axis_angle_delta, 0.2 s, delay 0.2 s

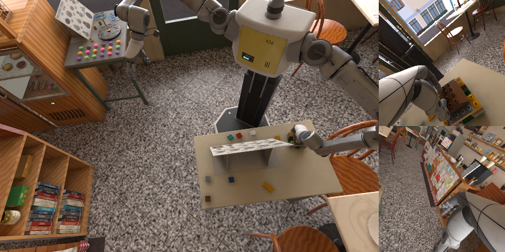R 502 -441 554, 0 0 -100, 100 0 0, 104, tips 9 -10 133, 25 112 135, 6 113 135, -11 113 131. L 160 376 78, 0 0 -100, 86 51 0, 6, tips 17 -34 121, 19 -66 121, 7 -47 80, -11 -43 71. Base. Camera 886 225 1268, -32 -34 -88, -58 81 -11

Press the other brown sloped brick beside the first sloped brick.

right position: 0.1 0.1 0.0; rotation: -0.99 0.14 -0.02 0.1
left position: 0.1 0.1 -1.2; rotation: -0.33 -0.93 -0.16 0.3; gripper: 0.0; thumb: 0.1 -1.6 -0.4; index: 0.2 1.4 -0.5; middle: 0.0 0.0 -0.5; ring: 0.0 0.0 -0.3
base: 0.0 0.0 0.0
